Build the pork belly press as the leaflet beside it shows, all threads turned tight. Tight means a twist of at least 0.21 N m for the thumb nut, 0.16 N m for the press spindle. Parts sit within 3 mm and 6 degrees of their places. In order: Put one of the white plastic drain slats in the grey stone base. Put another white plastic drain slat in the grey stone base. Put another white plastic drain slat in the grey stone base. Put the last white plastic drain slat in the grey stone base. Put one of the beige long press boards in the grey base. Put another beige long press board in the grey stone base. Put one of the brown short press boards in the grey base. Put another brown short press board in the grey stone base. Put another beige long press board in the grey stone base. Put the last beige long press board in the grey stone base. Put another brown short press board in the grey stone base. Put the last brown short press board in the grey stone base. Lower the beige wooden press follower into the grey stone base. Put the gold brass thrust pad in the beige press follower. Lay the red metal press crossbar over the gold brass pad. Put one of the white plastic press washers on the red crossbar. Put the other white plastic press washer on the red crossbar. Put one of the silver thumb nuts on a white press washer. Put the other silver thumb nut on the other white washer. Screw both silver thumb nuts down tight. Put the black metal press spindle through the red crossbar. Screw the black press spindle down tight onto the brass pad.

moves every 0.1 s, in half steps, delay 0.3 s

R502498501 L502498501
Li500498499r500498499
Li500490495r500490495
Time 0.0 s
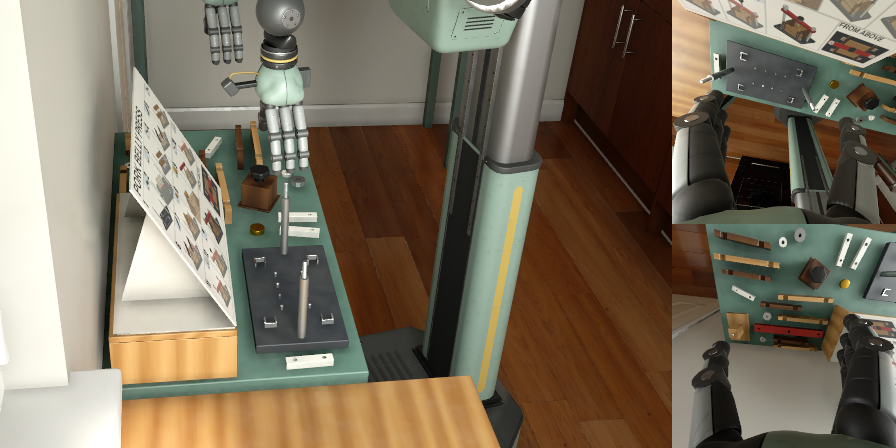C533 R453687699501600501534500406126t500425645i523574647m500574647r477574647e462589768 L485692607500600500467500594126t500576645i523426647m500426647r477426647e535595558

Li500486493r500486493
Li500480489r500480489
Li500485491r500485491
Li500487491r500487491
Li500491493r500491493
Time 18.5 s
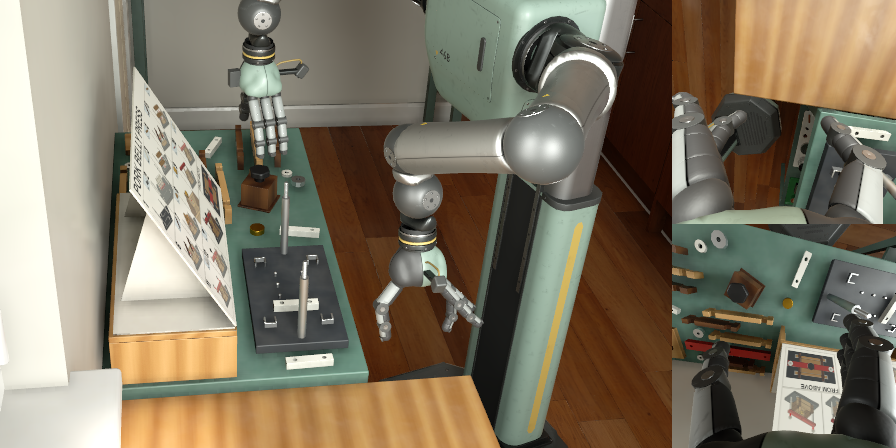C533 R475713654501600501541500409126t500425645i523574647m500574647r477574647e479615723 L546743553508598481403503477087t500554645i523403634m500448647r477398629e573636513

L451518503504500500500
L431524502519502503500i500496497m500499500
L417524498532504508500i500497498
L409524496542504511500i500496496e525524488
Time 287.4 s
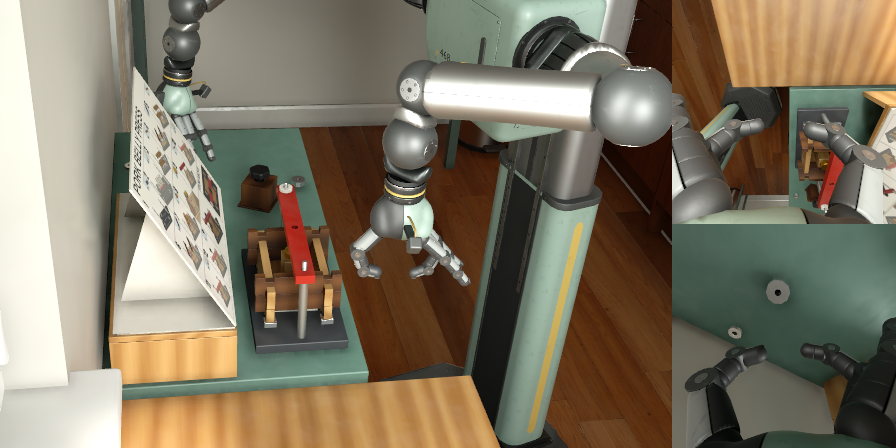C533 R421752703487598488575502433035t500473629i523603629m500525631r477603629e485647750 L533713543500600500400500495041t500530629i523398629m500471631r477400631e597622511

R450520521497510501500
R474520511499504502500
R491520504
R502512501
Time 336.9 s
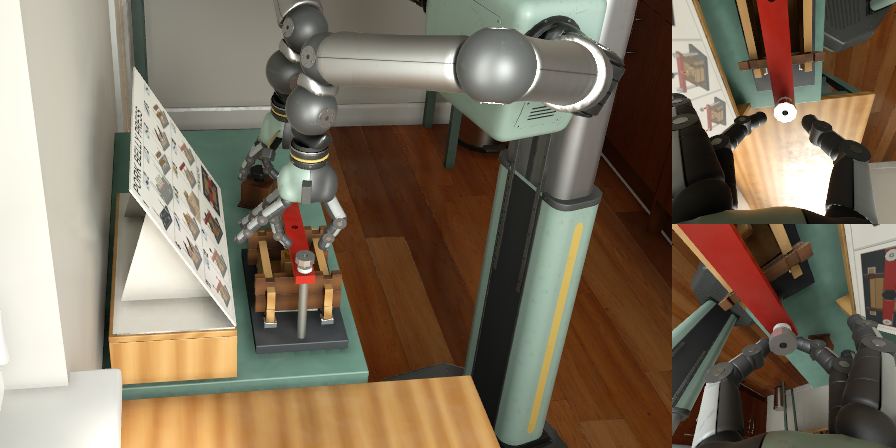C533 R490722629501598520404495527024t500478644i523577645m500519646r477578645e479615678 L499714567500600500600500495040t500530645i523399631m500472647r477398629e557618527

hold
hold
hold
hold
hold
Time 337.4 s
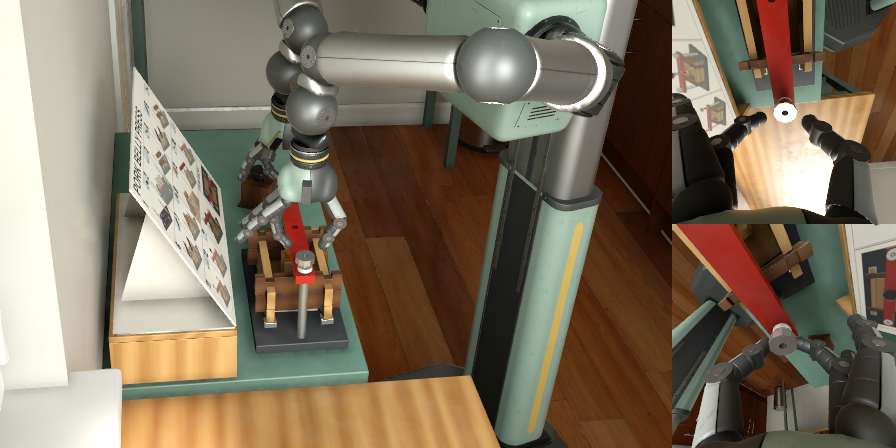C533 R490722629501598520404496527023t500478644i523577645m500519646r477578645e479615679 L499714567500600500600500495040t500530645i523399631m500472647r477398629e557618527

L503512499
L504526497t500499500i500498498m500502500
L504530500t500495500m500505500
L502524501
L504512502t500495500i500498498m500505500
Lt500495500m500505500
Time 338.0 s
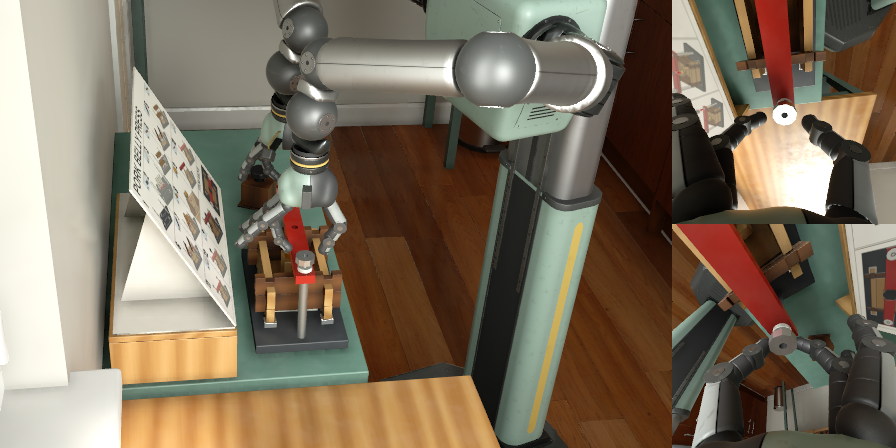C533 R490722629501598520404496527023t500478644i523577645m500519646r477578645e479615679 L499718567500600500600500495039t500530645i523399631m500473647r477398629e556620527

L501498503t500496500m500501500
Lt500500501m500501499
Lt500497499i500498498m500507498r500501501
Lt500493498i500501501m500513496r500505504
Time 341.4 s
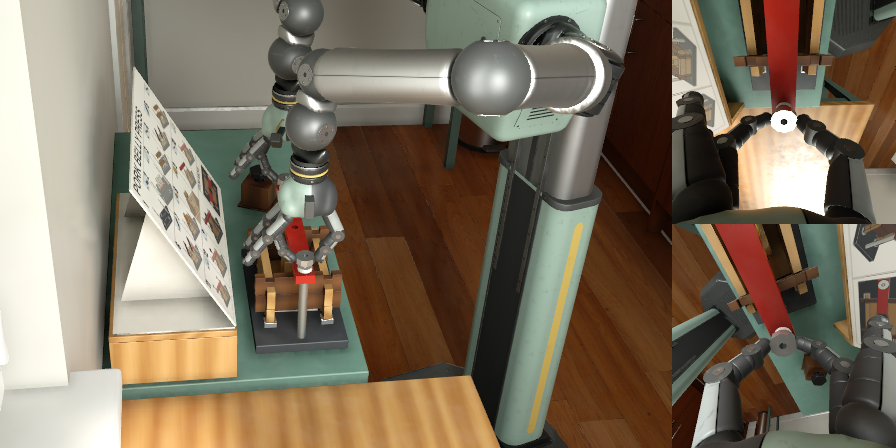C533 R490721628500600500406500534026t500476645i523591639m500520646r477590638e475617693 L499720567500600500599500483025t500523644i523410639m500479646r477409639e555621527

R503500504500618500500i500497502r500494503 L504498502501618498500i500506503r500502501
R504500502498616499500r500494503e496518500 L504498502500616500500
R504498502498616499500e504492497 L503498504500616500500i500505502r500501500
R504498502500616500500 L504498502498616499500e494496506
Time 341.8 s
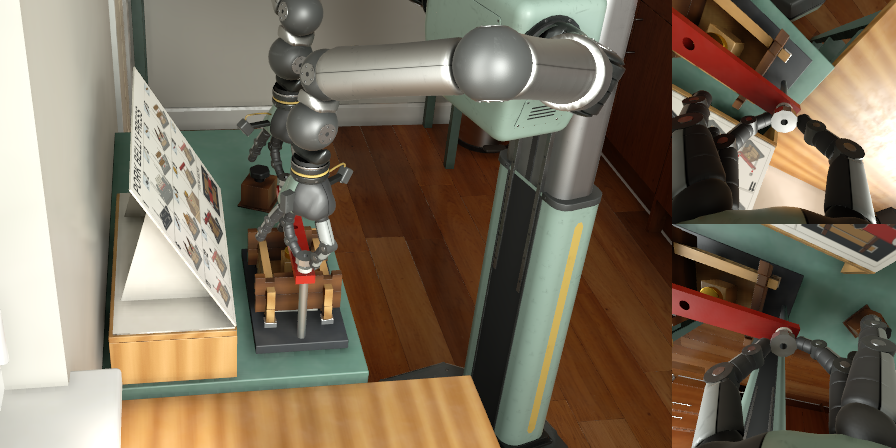C533 R490721628500600500466500594026t500477645i523588641m500520646r477583642e474621694 L499720567500600500549500413025t500523644i523417642m500479646r477416643e555616529

R502498501500616500500 L504498502500616500500
R502498501501616498500e499504497 L502498501500616500500t500490497m500512496r500503501
R502498501498616499500e505490496 L504498502498616499500e496506500
R502498501500616500500 L504498502500616500500r500504502
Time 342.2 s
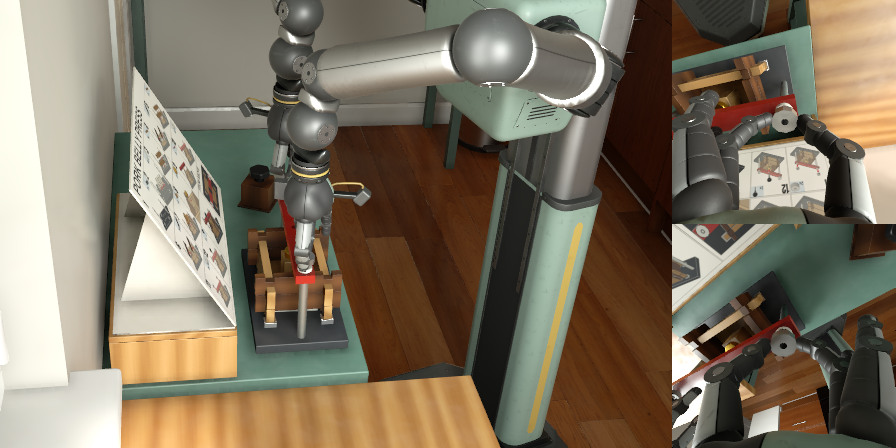C533 R490722628500600500551500586026t500477645i523586642m500520646r477578645e474621694 L500720567500600500464500407025t500523644i523422645m500480646r477418643e556613530

R502500501500616500500e496514500 L502498501501616498500e496506498
R502500501500616500500e500500496 L502498501500616500500
R502498501498618499500e502492496 L502498501500618500500e497496505
R502498501498616499500 L502498501500616500500e496508498
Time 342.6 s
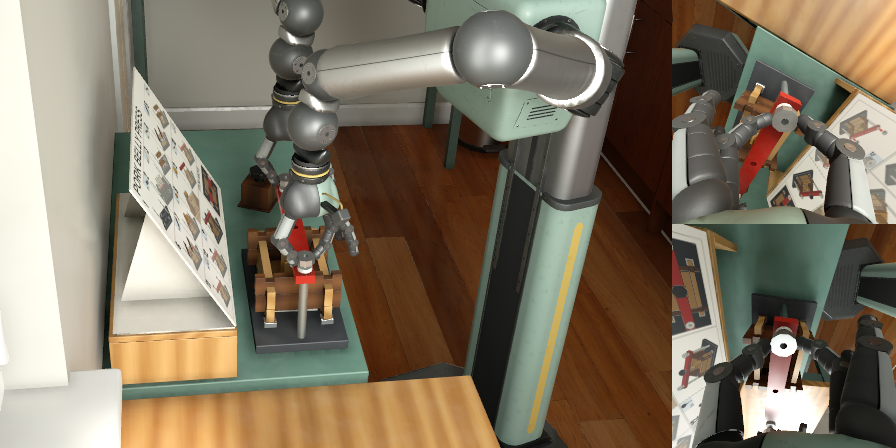C533 R490722628500600501599500516026t500477645i523586642m500520646r477578645e474622694 L500720567500600500405500468025t500523645i523423645m500480646r477421645e555614530

R502498501500616500500e498508499 L502498501500616500500
R500498500500616500500e503494495 L502498501500616500500e497504501
R502498501500616500500 L502498501500616500500e496508498
R502498501500616500500 L502498501500616500500
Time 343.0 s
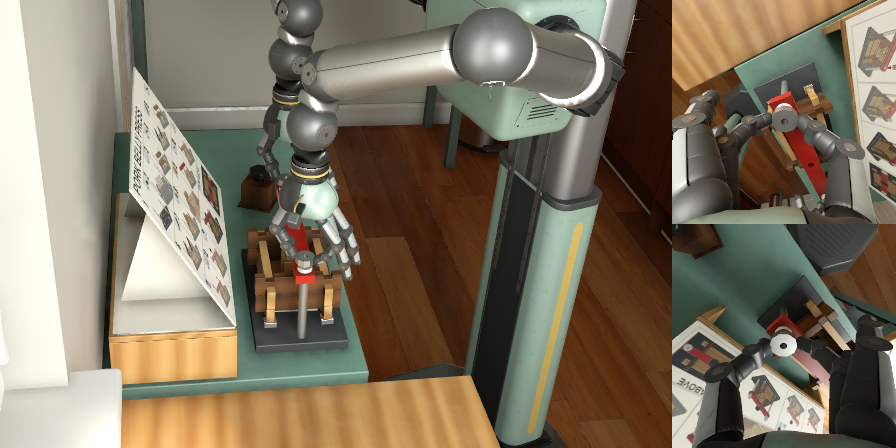C533 R490722628500600500574500433026t500477645i523586642m500520646r477578645e474621694 L500720567501600500415500553025t500523644i523423645m500480646r477422645e556613530

R500500500498616499500e501498498 L502498501500616500500e497504501
R499498502498616499500e504490497 L502498501500616500500
R502498501500618500500 L502498501500616500500
R502500501500590500500t500505499m500493498 L502498501500590500500t500495499m500507498
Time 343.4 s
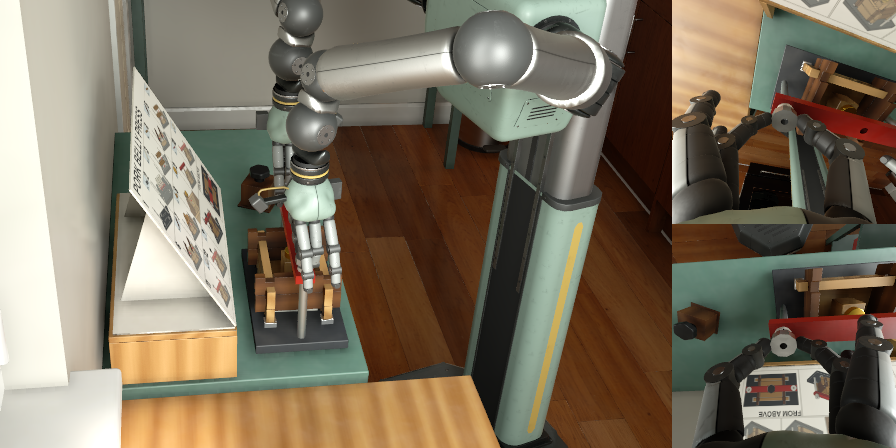C533 R490722627500600500496500400026t500477645i523586642m500520646r477578645e474621694 L499720567500600500487500599025t500523644i523423645m500480646r477422645e555614530

R499498502500540500500t500500499m500499500 L502498501500542500500t500501500m500501500
R502498501500484500500t500499500m500501500e503492499 L502498501500484500500m500499500
R503498499500428500500 L503498499500428500500t500501500
R503498499500396500500t500499500m500501500 L503498499500396500500t500501500m500499500
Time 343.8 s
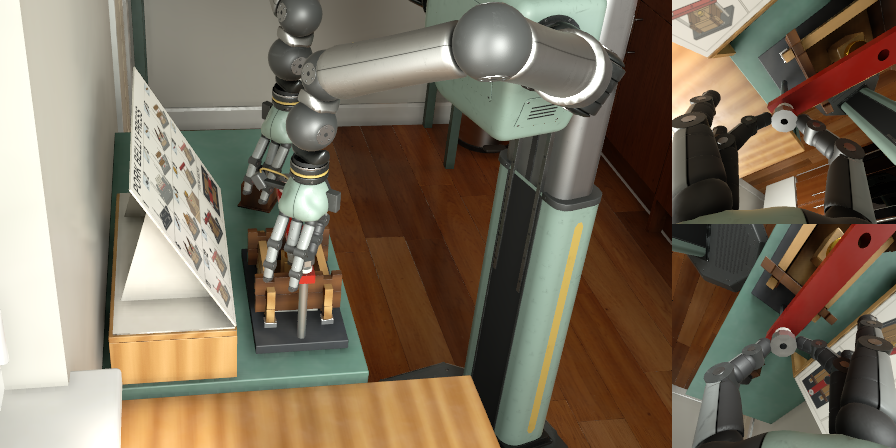C533 R490722628500600500431500428026t500476645i523586642m500520646r477578645e473623694 L499720567500600500556500583026t500523645i523423645m500479646r477422645e555611532

R503498499500384500500m500501500e506484492 L502500501499384502500t500501500
R502500501499382502500t500497500m500503500 L504500502499382502500t500503500m500497500
R504500502499384502500t500496500e508478493 L504498502500384500500t500503500
R504498502500382500500 L504498502500382500500t500503500
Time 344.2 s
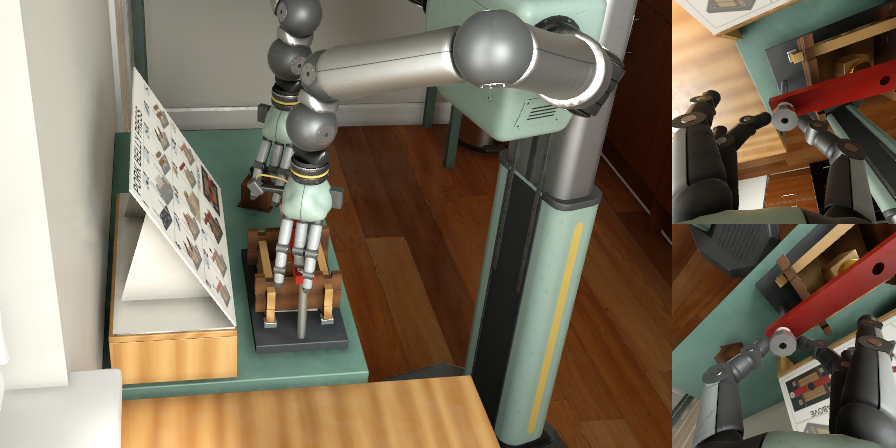C533 R490722627500600500480500402030t500474645i523586642m500522646r477578645e475619693 L499720566500600500503500600030t500525645i523423645m500478647r477422645e556616529

R504498502500384500500t500499500i500507495m500502500r500510495 L504498502499384502500t500501500i500490495m500498500r500490495
R504500502500382500500i500508494m500502500r500516491e509480491 L503500504500384500500i500486492r500486492e497518496
R503498504501382503500i500509494r500516490 L503500504500384500500i500482490r500482489
R503498504499384502500i500510492r500515490 L503498504500384500500i500485490m500499500r500485489
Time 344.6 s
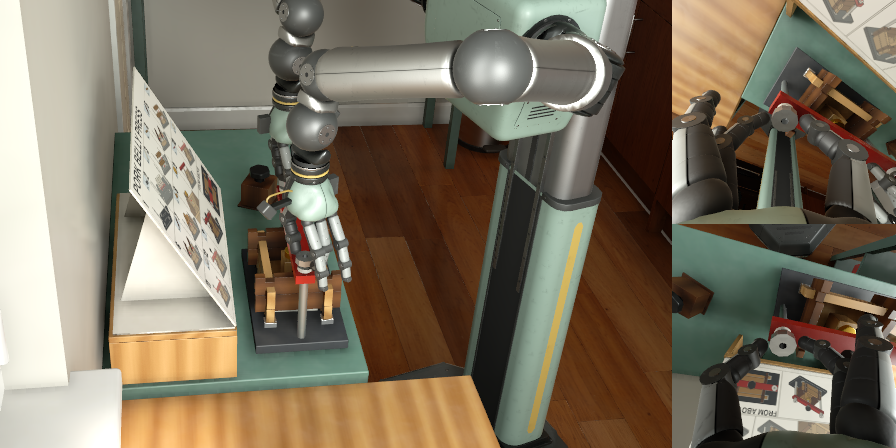C533 R490722627500600500563500422036t500471645i523586642m500525646r477578645e476615692 L500720566500600500425500566035t500528645i523422645m500475647r477422645e556621526

R504498502500384500500i500509493r500510493e511482492 L502498501500384500500i500489492r500489492e495498504
R501498503500382500500r500507494 L501498503500384500500i500494495r500494494
R501498503500382500500i500504497e512478491 L501498503497384501500i500497498r500496497e495506502
R501500503499384502500r500502498 L501500503497384501500i500496496e495494504
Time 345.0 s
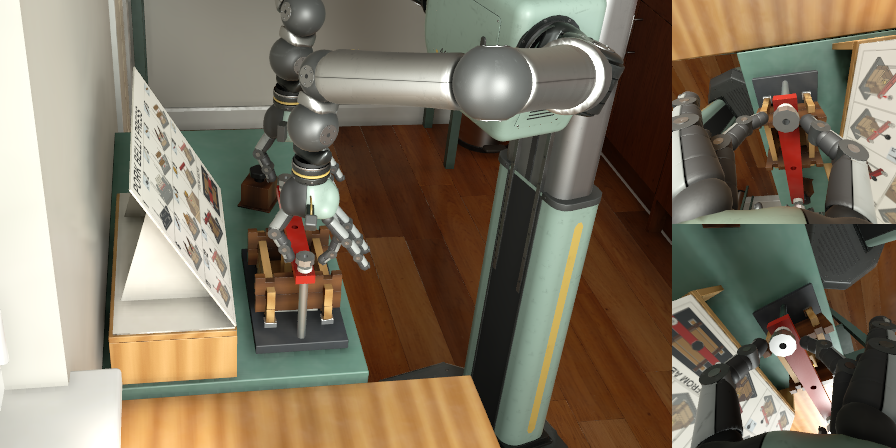C533 R490722628500600500600500500038t500471645i523597634m500526646r477598633e479610691 L500720567500600501401500484037t500528645i523402634m500474647r477403634e556623526

R501498503499384502500r500502498 L501498503500382500500e494494506
R501498503500384500500i500501499 L501498503500384500500
R501498503500382500500 L501498503500382500500e497502501
R502500501499384502500e506492492 L502500501499384502500e498494504
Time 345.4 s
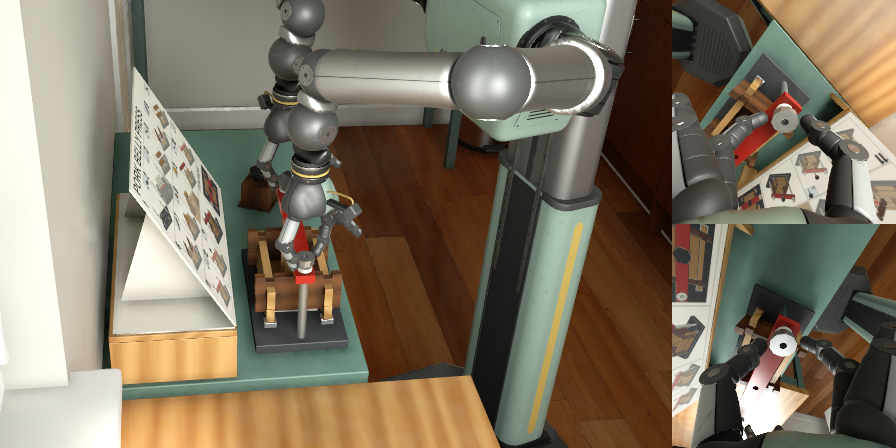C533 R490722628500600500564500577038t500471645i523602630m500526646r477599632e481605689 L500720567500600500450500414037t500528645i523399631m500473647r477397629e555622526

R501498503499384502500r500503498e501500498 L502498501499384502500
R501498503500382500500 L501498503500384500500e496498503
R500498500500382500500r500504496e496506498 L499498502500384500500e497494505
R500498500499384502500 L500498500499384502500
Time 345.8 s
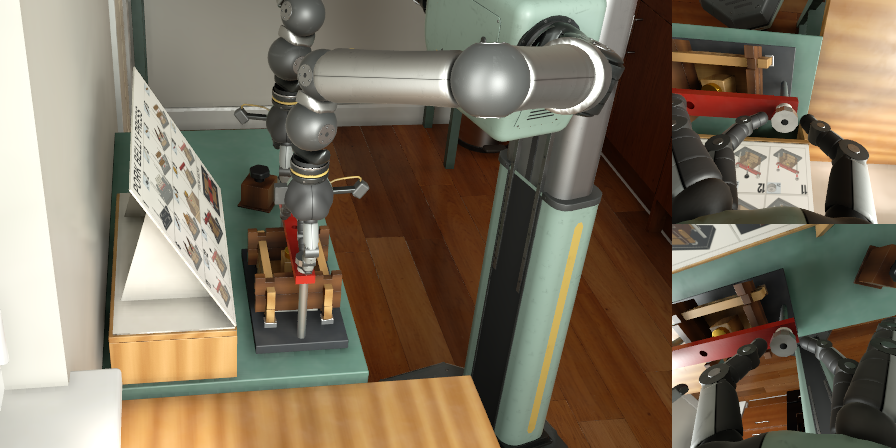C533 R490722628500600500481500598038t500471645i523601630m500526646r477598633e483603688 L500720567500600500535500406037t500528645i523398629m500473647r477398629e555623526

R501500503499384502500i500502498e499502497 L502498501499384502500e500504500
R502498501499384502500t500504500m500497500e496506498 L502498501500384500500t500496500m500504500e498494504
R503498499500384500500t500506500i500501499m500495500 L502498501500384500500t500495500m500505500
R502498501500408500500 L502498501499408502500t500495500m500505500
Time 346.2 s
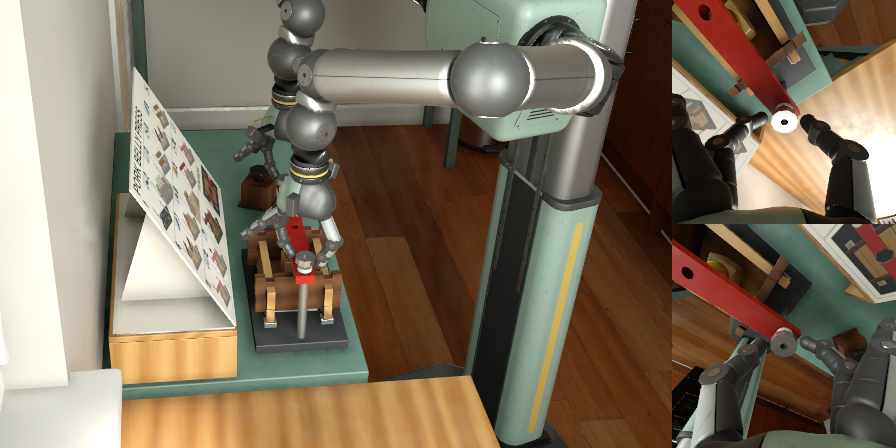C533 R490722628500600500412500547038t500471645i523601630m500526646r477602630e483602688 L499720567500600500595500468037t500528645i523398629m500473647r477398629e555623526

R502498501500456500500t500506500m500495500 L502498501499456502500t500495500m500505500e497504501
R502500501t500502499m500498499 Lt500498499m500503499
Rt500505498i500500499m500493498r500497503 L502498501500500500500t500495498i500503503m500509497r500502502
Rt500508497i500497503m500487496r500495505 Lt500491497i500505505m500514495r500506505
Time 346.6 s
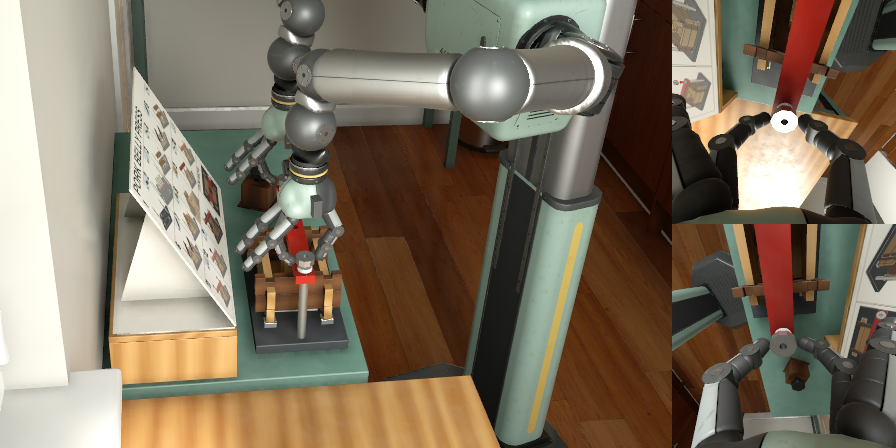C533 R490722628501600500403501475029t500475645i523601631m500522647r477602629e484602687 L499720567500600500592500539029t500524645i523398629m500478647r477398629e555624526

Rt500510497i500494505m500487496r500494505 Li500506505m500514495r500507506
R501498503499508502500t500511497i500494505m500486496r500494505 L502498501500508500500t500490497i500506505m500514495r500507505
R501498503499548502500i500494505r500494505 L501498503500548500500i500506505r500506505
R501498503500592500500i500495504r500493505 L501498503500592500500i500507505r500507505
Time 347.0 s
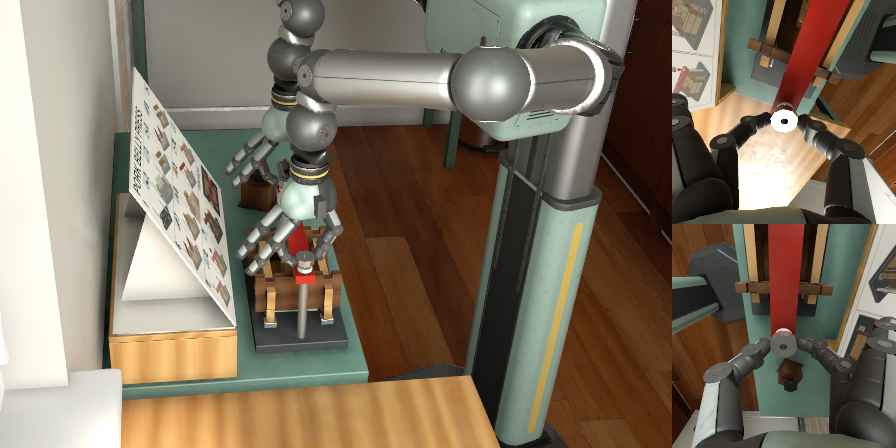C533 R490722628501600500403501474026t500476645i523598634m500521646r477600632e484602687 L499720567500600500591500541026t500523645i523400632m500479646r477401632e555623526

R501498503500612500500i500496503 L501498503500612500500r500507504e497480510
R501498503500614500500r500495504 L501496503500614500500i500505503r500505504
R501498503500616500500r500494503e487520507 L503496504500616500500i500505503r500505503
R501498503500616500500 L503498504500618500500i500506503r500506503
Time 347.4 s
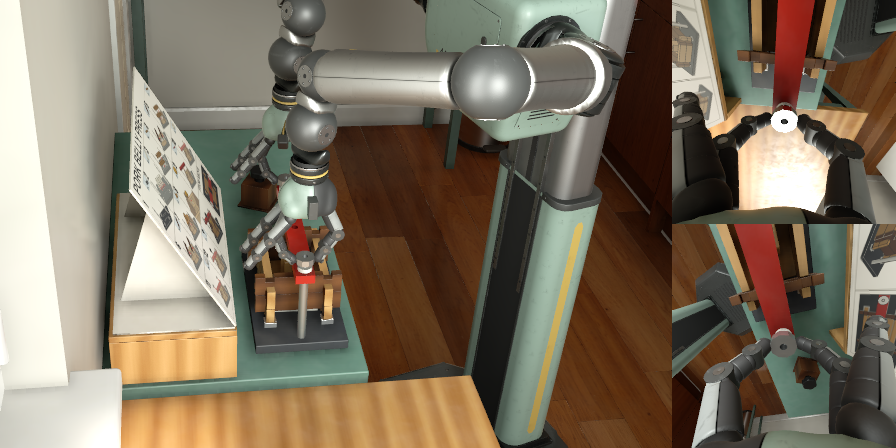C533 R490722628500600500402500520026t500477645i523591639m500520646r477592638e482605688 L499720567500600500600500495025t500523645i523408638m500480646r477409638e555621527

R503498504498614499500 L503498504500616500500i500506503r500503502e497476514
R503498504498616499500r500495503 L503496504500616500500i500505503r500503501
R503498504500616500500t500510497i500499500m500486495r500494503e491518504 L503496504498614499500i500505502r500503501
R503498504500616500500 L503498504500616500500i500504502r500502501
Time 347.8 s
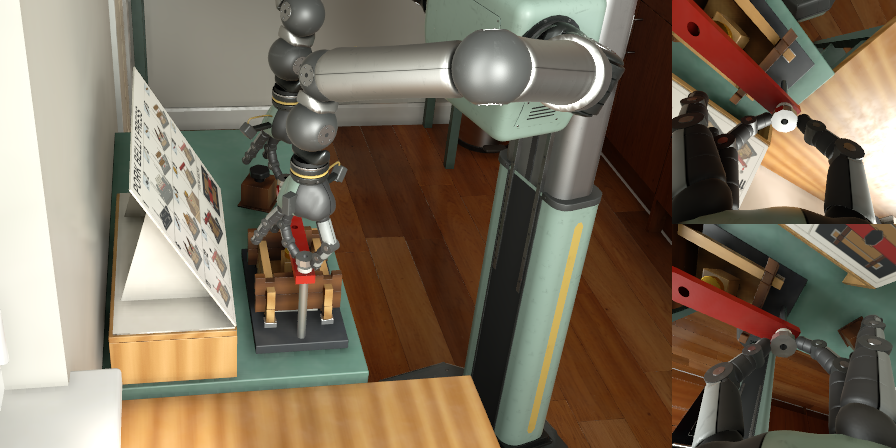C533 R490722628500600500453499588026t500477645i523589640m500520646r477585642e479610691 L499720567500600500559500420025t500523645i523415642m500480646r477416643e555616529

R504498502500616500500 L503498504500616500500r500503501e497502501
R502498501498616499500i500496502r500498501 L504496502500614500500i500502501r500503501
R502498501498614499500i500494503e491518504 L504498502500614500500e497504501
R504498502500614500500 L504498502498616499500
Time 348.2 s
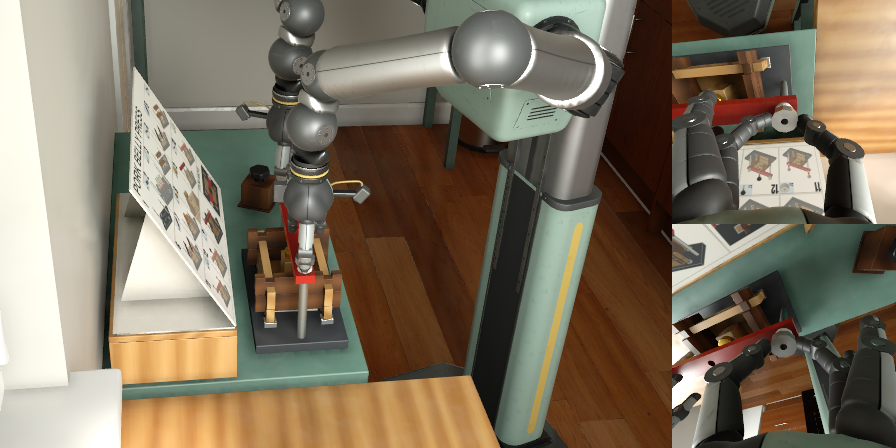C533 R490722628500600500538500592026t500477645i523588640m500520646r477579645e477614692 L499720567500600500476500403025t500523645i523420644m500480646r477418644e555614530

R502498501500616500500i500495503 L504496502498616499500e495498504
R502498501500616500500i500495502 L504496502500616500500e497510496
R502498501499616502500 L504498502500616500500
R502498501497616501500e494518503 L504498500500614500500e497502501
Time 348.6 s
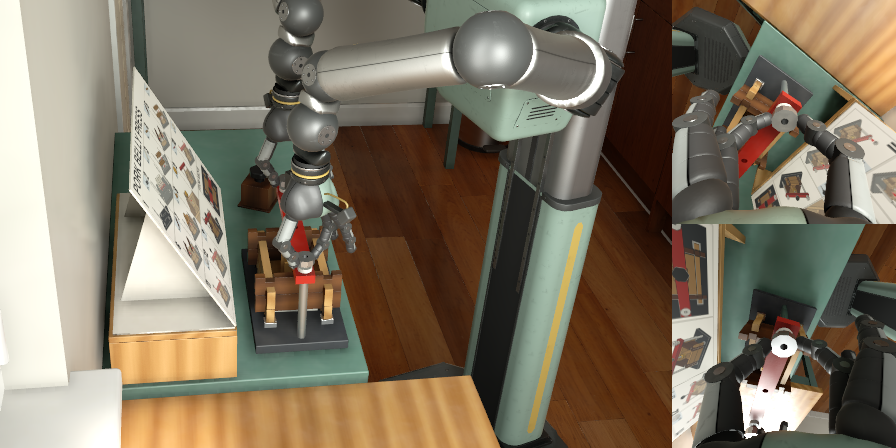C533 R490722628500600500595500530026t500477645i523583643m500521646r477578645e475618693 L500720567500600500410500456025t500523645i523422645m500480646r477422645e555613531

R502498501498618499500e499504502 L504496500500616500500e497504501
R500498500498616499500e505490496 L502498501500616500500
R500498500500614500500 L503498499500616500500e496502503
R500498500500616500500 L502496501498618499500
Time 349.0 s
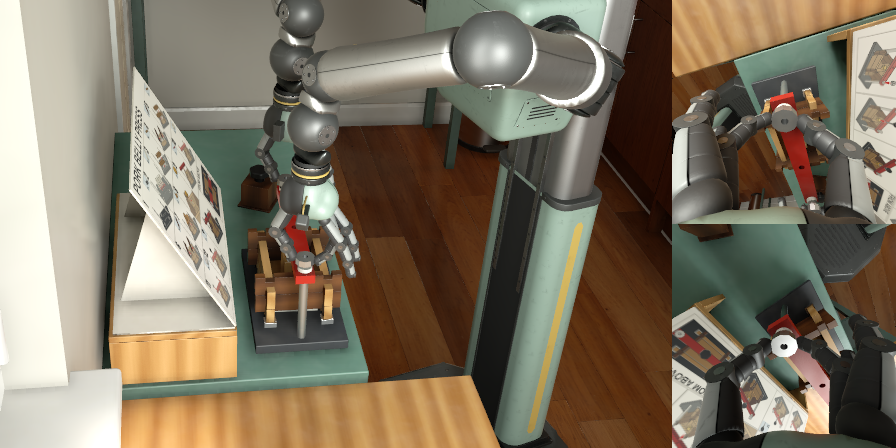C533 R490722628500600500584500445026t500478645i523578645m500521646r477578645e474621694 L500720567500600500409500541025t500523645i523422645m500480646r477422645e556614530

R500498500498614499500e499502497 L500498500498614499500e495498504
R500498500498616499500e504492497 L502498501500614500500e497508496
R500498500500616500500 L502496501500616500500
R499498502500610500500t500507498m500489497e495512504 L500498500500610500500t500493498m500510497r500501500
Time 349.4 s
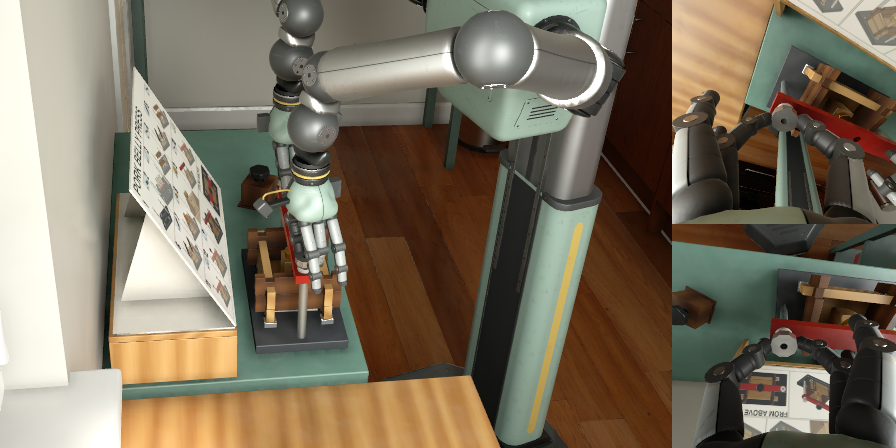C533 R490722628500600500512500401025t500477645i523578645m500521646r477578645e474621694 L500720567500600500473500596025t500523645i523422645m500480646r477422645e555613531

R499498502497568501500t500502499m500496499 L500498500500566500500t500498499m500504499r500501500
R499498502499514502500t500500499m500501500 L502496501500514500500t500501500m500499500r500499500
R502498501502454501500t500500499 L502498501500454500500r500499500
R502498501502408501500t500500499m500501500 L502498501500408500500t500501500
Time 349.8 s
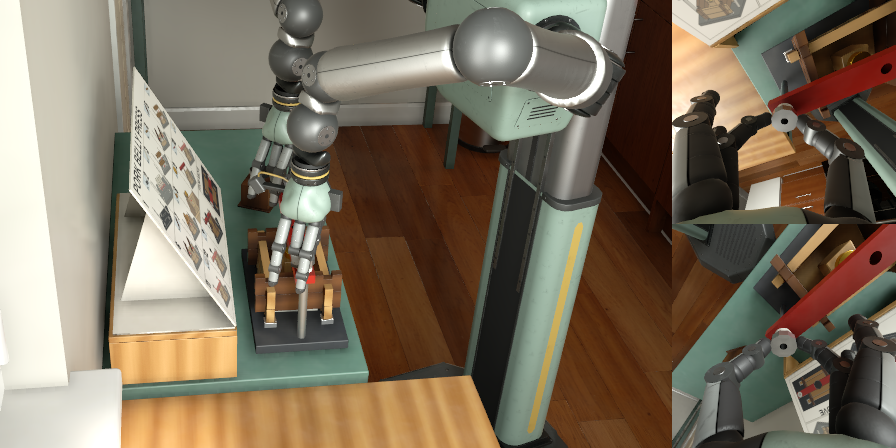C533 R490722628500600500437500423026t500477645i523578645m500520646r477578645e473622694 L499721567500600500551500586026t500523645i523422645m500479646r477422645e555612531

R502500501500388500500t500499500m500501500e506484497 L504498500500388500500t500501500m500500499
R504500500500384500500t500498500m500503500 L504498502500386500500t500503500m500497500
R504498502502384501500t500496501m500504500 L504498502500384500500t500503500m500497500
R504498502502384501500t500497500e508480493 L504500502499384502500t500503500e497518494
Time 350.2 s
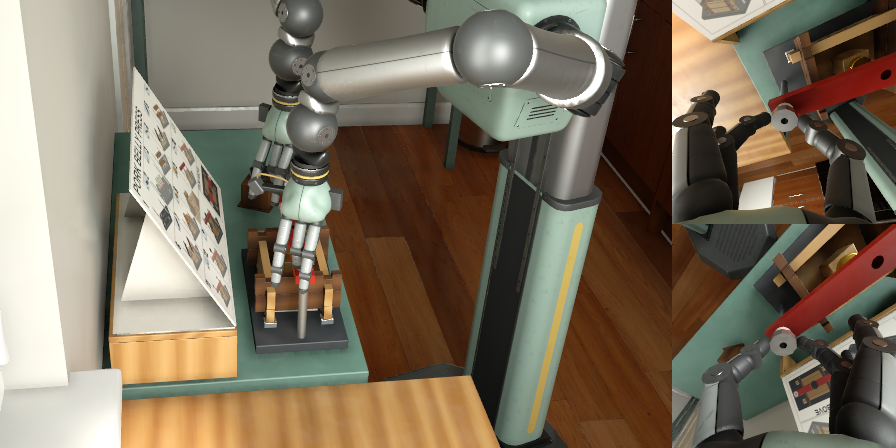C533 R490722628499600500474500403030t500475645i523578645m500522647r477578645e474620693 L499720566500600500510500599029t500525645i523422645m500478646r477421645e556616529

R504498502500384500500i500506497r500506497 L503500504499386502500t500501500i500491495m500498500r500491495
R504498502500382500500i500513493r500514492e508480493 L503498504500384500500i500486492r500485491
R503500504502384501500i500514492r500519489 L501498503500384500500i500483490r500483490
R501498503502384501500i500513492 L501500503500384500500i500487491m500499500r500485490
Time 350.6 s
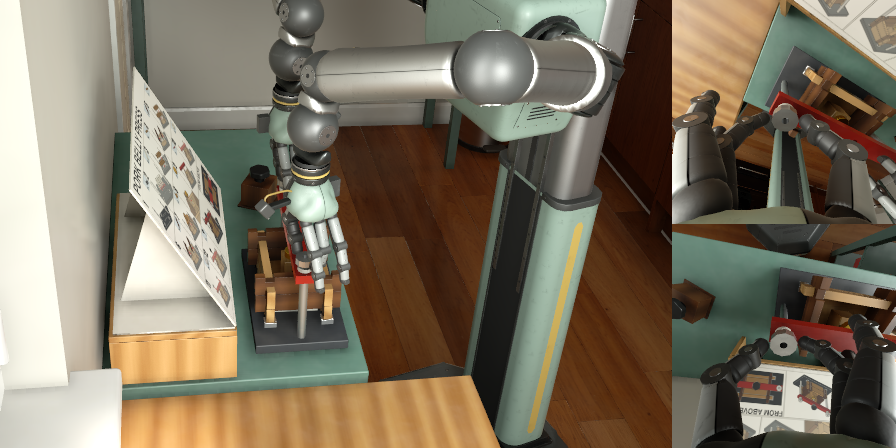C533 R490722627500600500558500418036t500472645i523578645m500526647r477578645e476616692 L500720567500600500430500572035t500528645i523422645m500475646r477421645e556620527

R501498503500384500500i500511492r500511491e510480494 L503500504500384500500i500489492e495508502
R501498503500382500500i500509493m500501500r500507494 L503498504500382500500i500492494r500494495e496492507
R503498504499382502500i500507494 L501496503500384500500
R503498504499384502500 L501498503500384500500r500497498e495506502
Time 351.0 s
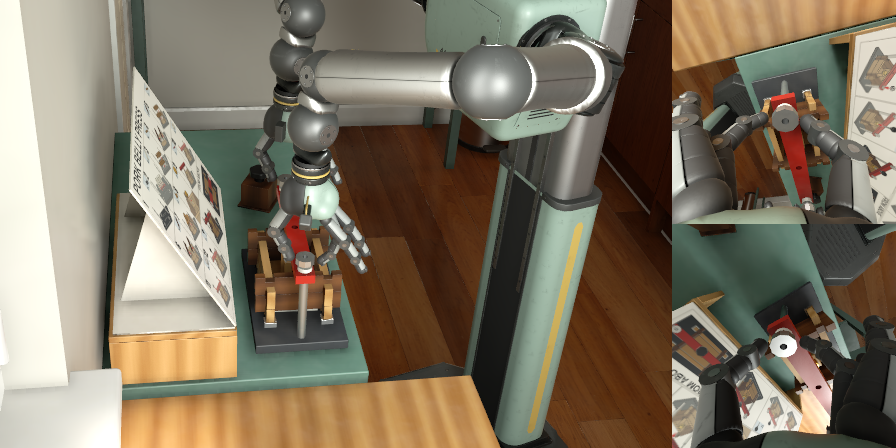C533 R490722628500600501600500493037t500471645i523593636m500526647r477596635e478611691 L500721567500600500400500493036t500528645i523404635m500474646r477403633e556623526

R502498501502386501500 L501498503500384500500i500499499e494494506
R499500502502384501500r500501499 L502498501500384500500
R499500502500384500500i500501500e513480489 L502498501499386502500e496510500
R502498501500384500500 L499500502499384502500i500498498e494496506
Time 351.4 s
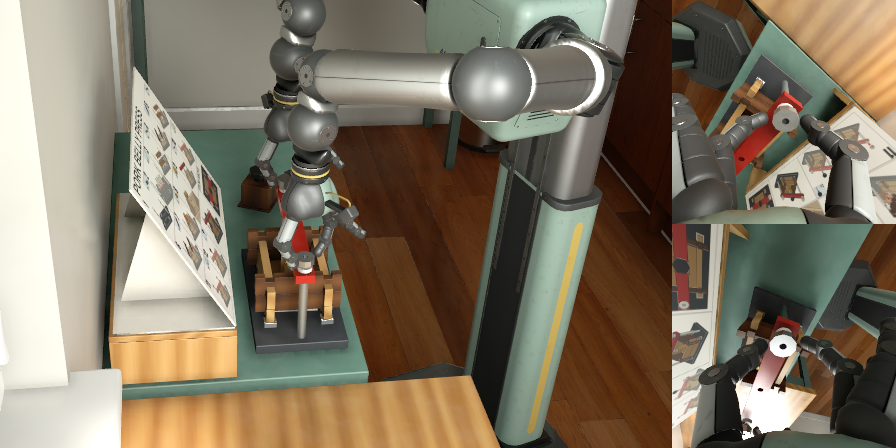C533 R490722628500600500569500573038t500471645i523601630m500527647r477602630e481607689 L500720567500600500443500418036t500528645i523399630m500474646r477397629e555622526

R502498501501386503500e506492492 L501498503500386500500r500498498
R501498503499384502500e498504499 L502498501500384500500e496508498
R501498503500382500500 L500498500500384500500e495498504
R500500500502384501500e498504499 L500500500500384500500e498496504
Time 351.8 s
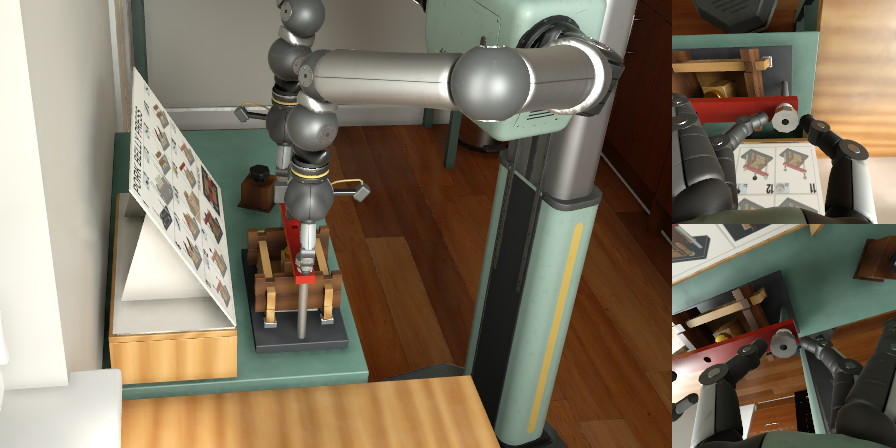C533 R490722628500600500488500599038t500471645i523603629m500527647r477602629e483603687 L499721567500600500526500403036t500528645i523399631m500474646r477399631e555623526

R502498501502386501500 L502498501499384502500
R502498501500386500500t500501500m500498500 L502498501499386502500t500498500i500498498m500501500r500498498e497500501
R503498499500384500500t500505500m500495500 L502498501500386500500t500495500m500504500e499492502
R502498501502392501500 L502498501500392500500
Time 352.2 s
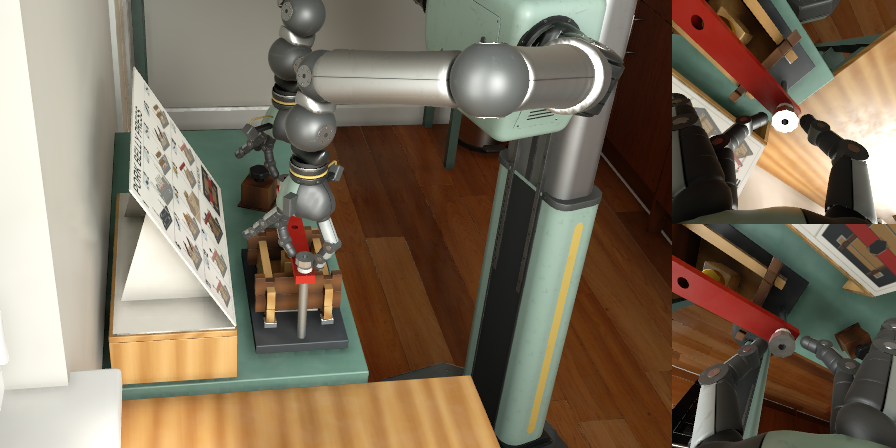C533 R490722628500600500416500554038t500471645i523603629m500527647r477602629e483603687 L499720567500600500591500459036t500528645i523399631m500474646r477399631e555624526

R502498501499432502500t500505500m500495500 L504498502500432500500t500495500i500498498m500504500
Rt500505500m500496500 L502498501t500496500m500504500
R501500503500498500500t500502499m500496499r500499501 Lt500499500m500501500
Rt500505498i500497502m500491497r500496504 L501498503499500502500t500496498i500499499m500507498r500499499
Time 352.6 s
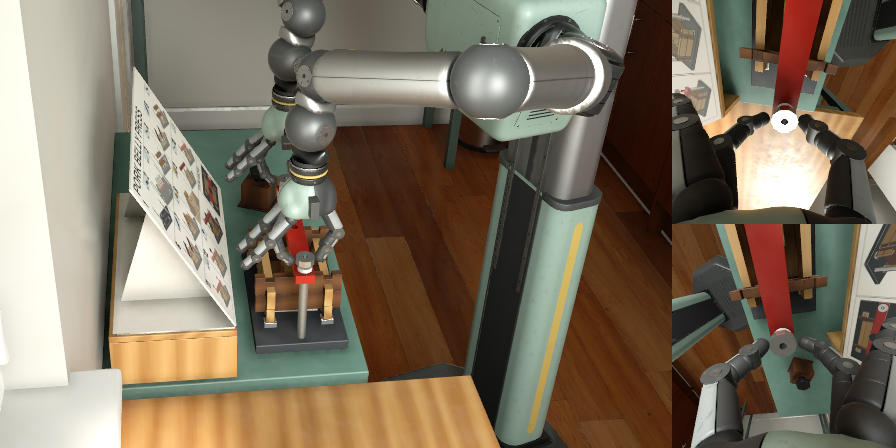C533 R490722628500600500403500476030t500475645i523603629m500523647r477602629e486599685 L499720567501600500593499537030t500525645i523399631m500477646r477400631e555624526

Rt500509497i500494505m500486495r500494505 Lt500492497i500502502m500512496r500503502
Ri500494505r500494505 L502498501500500500500t500490497i500506505m500514496r500506505
R501498503t500510497i500494505r500494505 Lt500490497i500507505r500507505
Ri500494505m500487496r500494505 Li500507505m500513496r500505503
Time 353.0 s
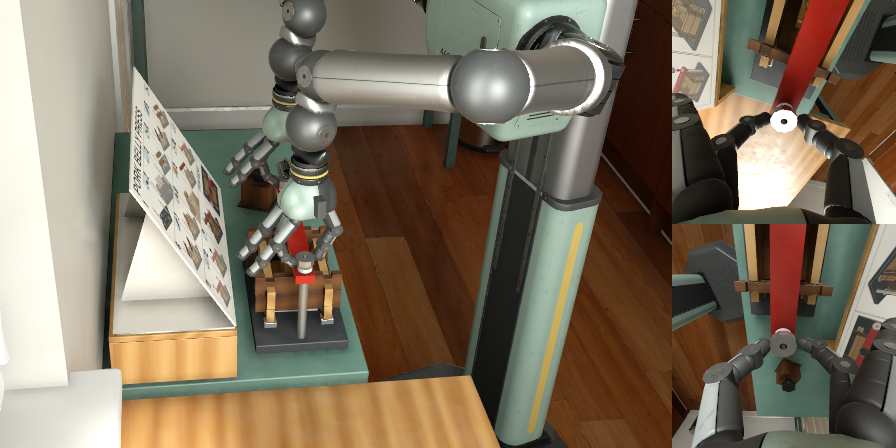C533 R490722628500600500404500472027t500476645i523601631m500520646r477601631e486599685 L499720567500600500591500541027t500523645i523400632m500478646r477400632e555624526

Ri500493505r500493505 Li500505504r500504503
R501498503500526500500i500493505 L501498503500526500500i500507504r500506504
R501498503500572500500 L501498503500572500500e495486509
R500498504498604499500i500496502r500496503 L501498503500604500500r500503502
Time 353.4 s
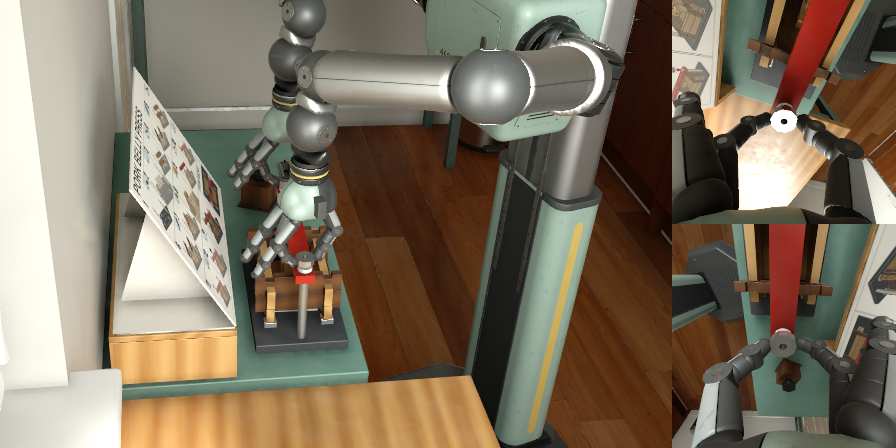C533 R490722628500600500404500473026t500476645i523594637m500520646r477594637e486599685 L499720567500600500591500541025t500523645i523408638m500479646r477409638e555624526

R500498504498614499500i500498501r500495503 L500498504500616500500i500505503r500501501
R501498503500614500500 L500498504500616500500i500506503r500501500e496480512
R503498504500616500500i500496502r500499500 L501498503500616500500r500500499
R503498504498616499500r500499500 L503496504500614500500
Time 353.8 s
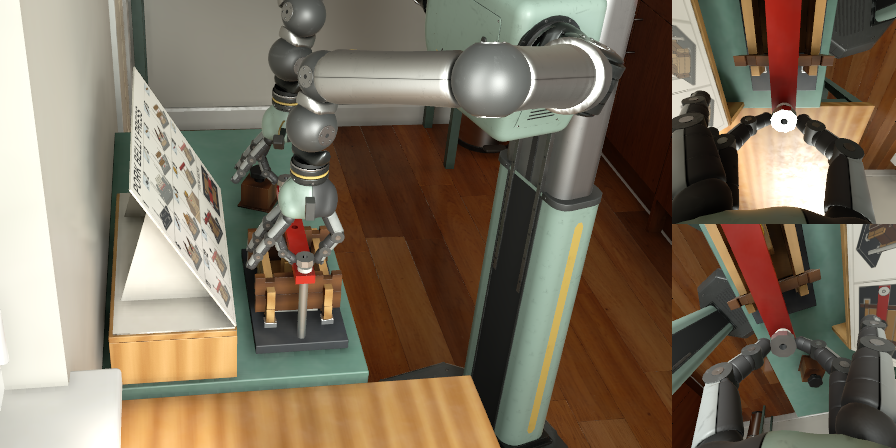C533 R490722628500600500404500529025t500476645i523587641m500519646r477588640e483603688 L499720567500600500599500485025t500523645i523415642m500479646r477413641e555621527

R501498503498616499500r500498501e489520508 L503498504500616500500i500503501r500503501e495480513
R503498504500616500500i500497502r500496502 L503498504500618500500r500506503
R504498502500618500500 L503496504498618499500r500507504
R504498502498618499500e487522507 L503498504498616499500e494494506
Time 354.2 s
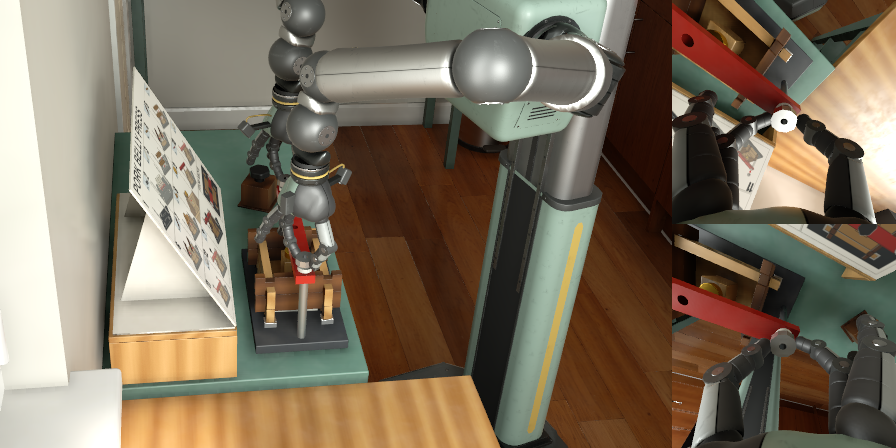C533 R490722628500600500461500592025t500476645i523584643m500520646r477585642e480608690 L499721567500600500552500415025t500523645i523420644m500479646r477414641e555616529

R501498503498616499500i500500499r500498501 L503498504500614500500
R502498501500616500500 L504496502500616500500
R502498501500616500500e492518502 L504498502500616500500e498508499
R502498501498616499500i500497501r500498501 L504498502498616499500
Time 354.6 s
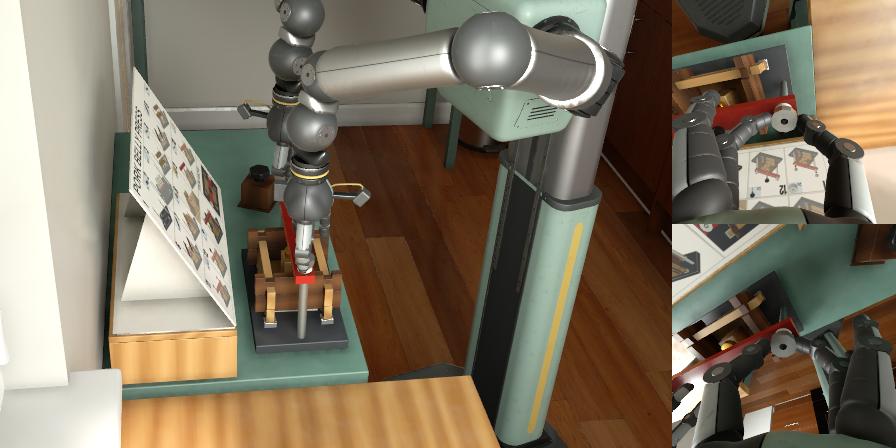C533 R490722628500600500546500589025t500476645i523581644m500520646r477581644e477613692 L499721567500600500467500406025t500523645i523422645m500480646r477421645e555614530

R502498501498614499500 L504498502498614499500e498504499
R502498501500614500500 L504498502500614500500
R502498501500616500500e494516499 L502498501500616500500e499498502
R502498501500616500500 L503498499498616499500e496508498
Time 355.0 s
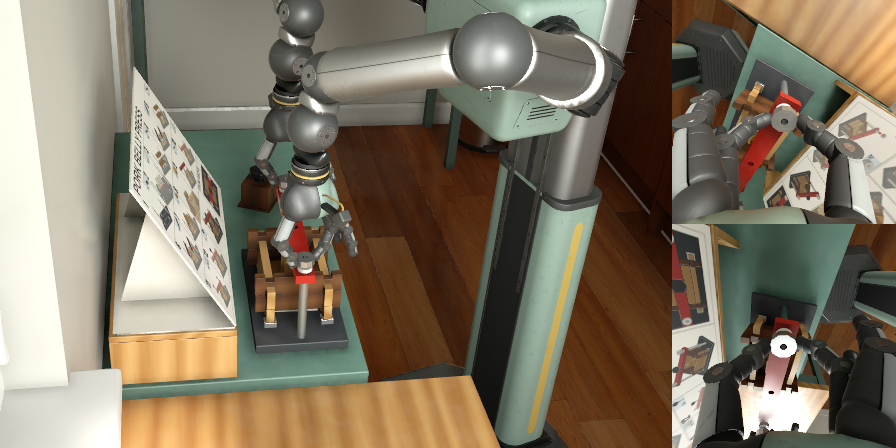C533 R490722628500600500598500521025t500477645i523580644m500520646r477580645e475617693 L500721567500600500406500466025t500523645i523422645m500480646r477421645e555614530

R500498500500616500500 L502496501498616499500
R500498500500616500500 L502498501500616500500
R499498502500614500500e501496498 L502498501500616500500e498504499
R499498502498616499500e505490496 L502496501500616500500
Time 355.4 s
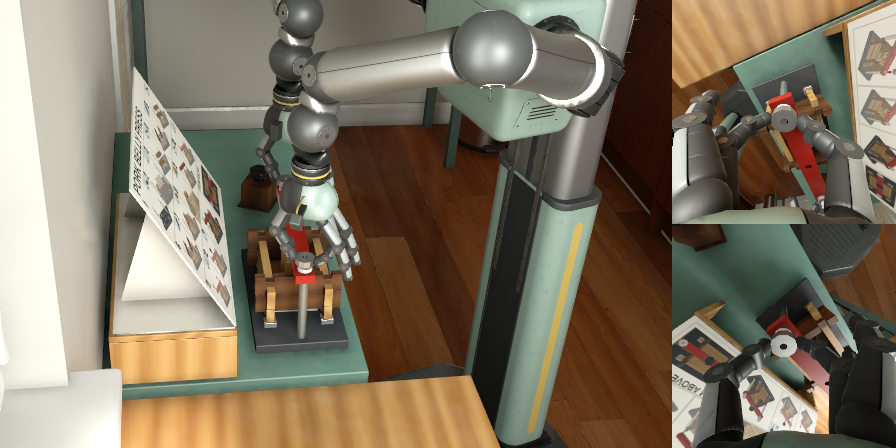C533 R490722628500600500579500438025t500477644i523578645m500520646r477579645e474621693 L500721567500600500413500550025t500523645i523422645m500480646r477421645e555614530

R500498500500616500500 L500498500500614500500e496506500
R499498502500616500500 L500498500498614499500
R499498502500614500500e500500500 L500498500500616500500
R499498502500590500500t500505499m500493498e505482498 L500498500500590500500t500495499m500507498
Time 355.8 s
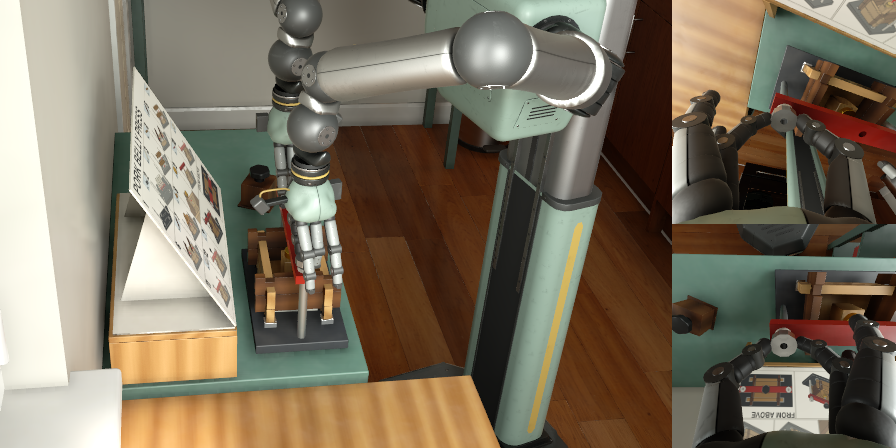C533 R490722628500600500503500400025t500477644i523578645m500520646r477579645e474622694 L500721567500600500483500599025t500523645i523422645m500480646r477421645e555614530

R499498502500542500500t500501500m500500501 L502496501500542500500t500499500m500500501
R499498502499484502500t500499500m500501500 L502498501500484500500t500501500m500499500
R501498503499430502500m500501500 L502498501500430500500
R502498501500398500500t500500499m500501499e506484492 L502498501500398500500t500501499m500499499
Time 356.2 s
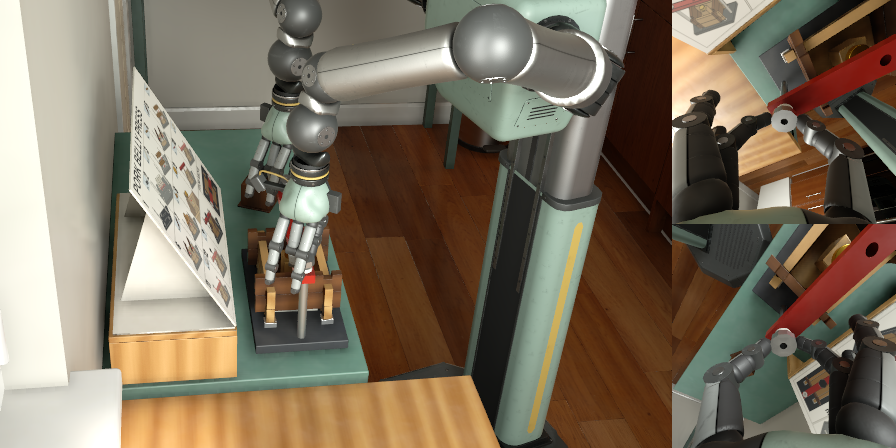C533 R490722628500600500437500423026t500477645i523578645m500520647r477579645e474621694 L499721567500600500552500585026t500523645i523422645m500479646r477421645e555612532

R504500500502386501500t500500499m500501499 L502500501499386502500
R504498500502384501500t500496500m500504500 L504500500499386502500t500503500m500497500
R506498501500384500500t500496500m500503500e509482491 L504498502500386500500t500504500
R504498502500386500500 L504498502500386500500
